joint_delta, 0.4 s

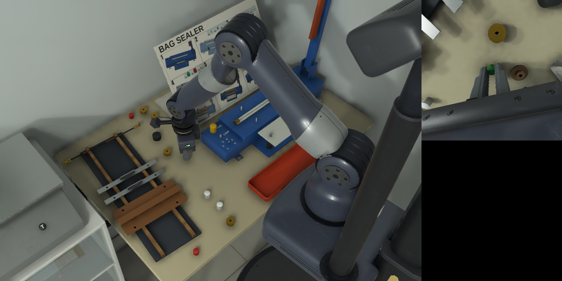R joints -10 57 86 0 36 -44, 519 86 18, 0 0 -100, 81 -58 0, 14. Torso joints 532. Base. Camera -176 714 1185, 44 -47 -76, -73 -68 0

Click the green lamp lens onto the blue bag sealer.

R507453531499516517486 B500500500
